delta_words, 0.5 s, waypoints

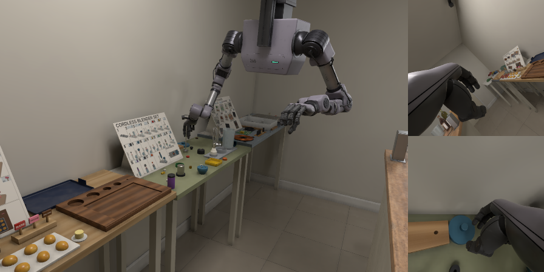R -85 536 2001, 0 100 -1, -36 1 93, 38, tips 15 21 124, 23 73 125, 5 73 125, -11 40 66, -27 37 59. L 337 249 1147, -44 74 -51, 63 66 42, 40, tips 15 -19 124, 23 -74 125, 5 -75 125, -13 -75 122, -34 -75 109. Base. Camera 1393, 1 26 97, 100 -6 0

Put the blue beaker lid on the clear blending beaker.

R left 18 down 13 away 22 cw 6 open 1t500500500i500500500m500500500r500500500l500500500 L right 0 tipaway 0 close 1t500500500i500500500m500501500r500500500l500500500
